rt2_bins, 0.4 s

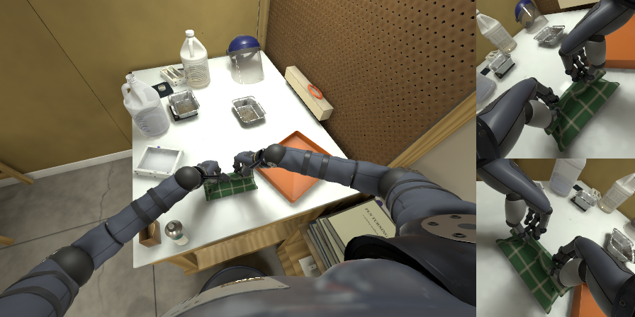R 494 -127 935, -9 17 -98, 90 43 -1, 0, tips 16 43 122, 21 56 125, 4 52 124, -13 50 122, -27 52 109. L 491 -34 935, -7 -18 -98, -94 35 0, 0, tips 15 -45 121, 21 -56 125, 4 -56 123, -13 -54 122, -27 -55 109. Base. Head -15 55. Camera 119 -19 1601, 55 -15 -82, -26 -97 0

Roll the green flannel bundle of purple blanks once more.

0 116 127 128 128 117 130 255 128 128 128 128 128 128 128 128 128 128 128 128 128 128 128 116 127 128 130 117 125 255 128 127 128 128 128 128 128 128 128 128 129 128 128 129 128 128 128 128 128 128
